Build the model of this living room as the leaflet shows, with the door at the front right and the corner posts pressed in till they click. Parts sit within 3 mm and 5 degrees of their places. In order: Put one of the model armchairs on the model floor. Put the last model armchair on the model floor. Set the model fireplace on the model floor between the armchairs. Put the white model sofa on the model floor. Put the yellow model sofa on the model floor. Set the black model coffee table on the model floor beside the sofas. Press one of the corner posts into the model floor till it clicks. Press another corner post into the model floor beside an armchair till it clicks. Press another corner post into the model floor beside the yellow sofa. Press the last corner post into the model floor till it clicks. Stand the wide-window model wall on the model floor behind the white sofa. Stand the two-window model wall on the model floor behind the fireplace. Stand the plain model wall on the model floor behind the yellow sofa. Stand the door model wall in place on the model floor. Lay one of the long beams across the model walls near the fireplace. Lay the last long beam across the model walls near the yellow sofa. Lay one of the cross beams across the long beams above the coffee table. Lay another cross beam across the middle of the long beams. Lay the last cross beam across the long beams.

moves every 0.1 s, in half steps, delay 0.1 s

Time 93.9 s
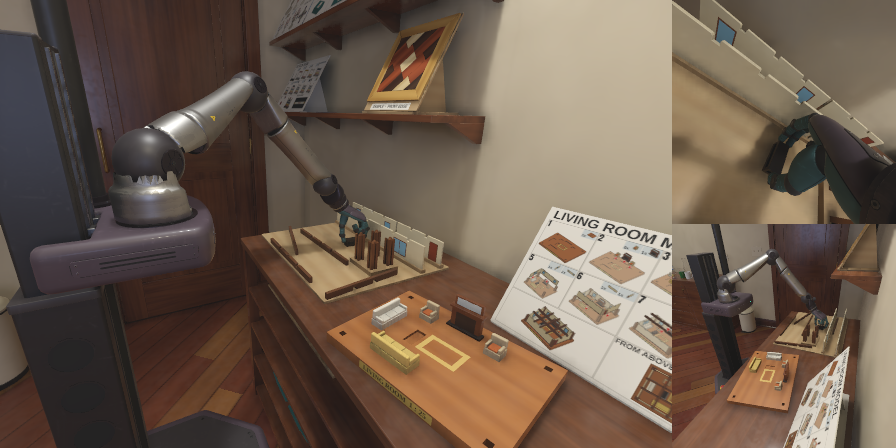C518 R518601524500600500591500541048t515514625i523578626m506577626r490540566l479539560e444484476

Rt500503499i500498499m500498499l500500499
R498498499t500509499i500497499m500496499r500500498l500500498
R498486499t501516498i500495499m500493498r500500497l501500497
R500470497t501516498i499493499r500500497
R499440494t501516498i499492499m500492498r500500497l501501497
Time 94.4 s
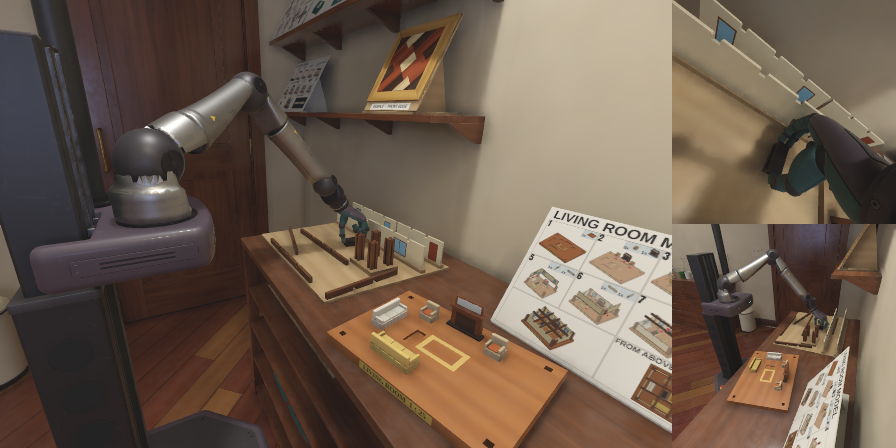C518 R518601524500600500591500541046t515515624i524576625m506576625r490540565l479539558e444484476

R501414488r500500497
R503392477500498500500r500500497l500500498
R507386462r500500497l500500498
R510388442500496500500
R515400420500496500500r500501497l500501498
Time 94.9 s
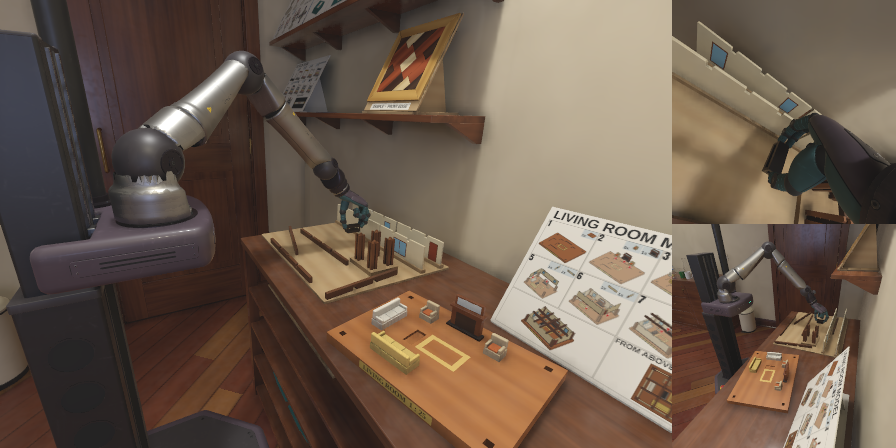C518 R518585521500600500591499541045t515515625i524576625m507576625r490540560l479540555e443472469

R518420397500494500500
R520440381500492500500
R521464369500492500500r499501498l500501498
R523482363500492500500
R524496359500492500500
